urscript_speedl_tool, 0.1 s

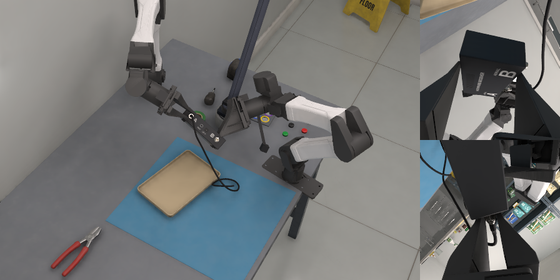R 9 1172 1171, 88 35 -32, 47 -57 68, 16. L 106 1249 1174, -93 21 -30, 6 -73 -68, 74. Camera 1395, 4 74 68, 100 -6 0

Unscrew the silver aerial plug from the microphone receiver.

speedl(in_tool([-0.002, -0.009, 0.002, -0.33, 0.00, -0.06]), a=5) # right
rq_move(112) # right
speedl(in_tool([0.000, 0.000, 0.000, 0.00, 0.00, 0.00]), a=5) # left
rq_move(19) # left
